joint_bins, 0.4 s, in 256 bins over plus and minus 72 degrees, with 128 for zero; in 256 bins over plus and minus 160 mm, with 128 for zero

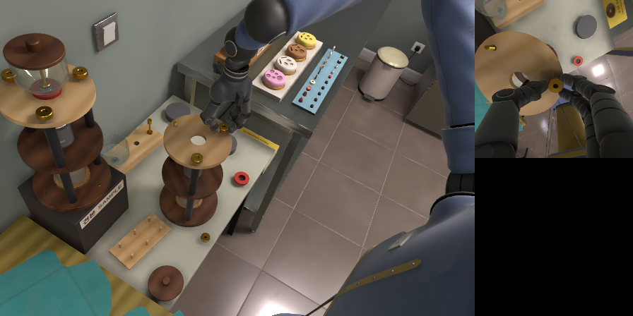R joints 131 25 -119 114 -65 29 -72, 674 -66 1098, 0 0 -100, -37 -93 0, 19, tips 0 -21 177, 15 21 178, -15 20 178. Torso joints 648. Camera 298 517 1816, 29 -56 -77, -75 -64 18

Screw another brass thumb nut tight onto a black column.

124 130 134 128 122 126 200 8 128 128 128 128 128 128 128 129 129 129
